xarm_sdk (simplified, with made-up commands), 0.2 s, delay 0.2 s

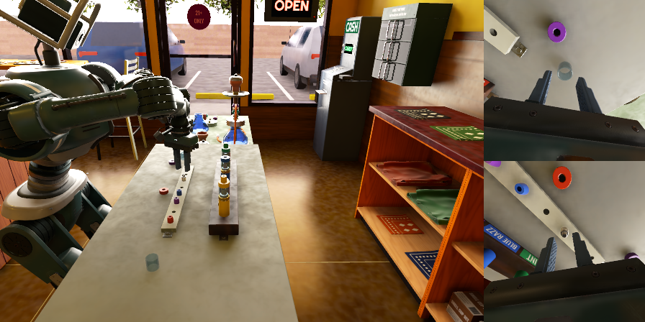R 354 78 69, 0 0 -100, -87 49 0, 28. L 319 308 61, 0 0 -100, -53 85 0, 43. Base. Camera 530 -881 506, 3 92 -40, 100 -2 2
right.set_servo_cartesian([353.6, 77.8, 69.2, -179.9, -0.1, -119.1])
right.set_gripper_position(219)
left.set_servo_cartesian([319.2, 308.4, 60.8, -179.9, 0.2, -147.9])
left.set_gripper_position(329)
base.move(0.0, 0.0, 0.0)

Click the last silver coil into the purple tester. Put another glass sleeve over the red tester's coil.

right.set_servo_cartesian([354.2, 78.1, 66.7, -179.9, -0.1, -119.1])
left.set_servo_cartesian([319.3, 308.4, 57.7, -179.9, 0.2, -147.9])
base.move(-0.2, -0.1, 0.0)
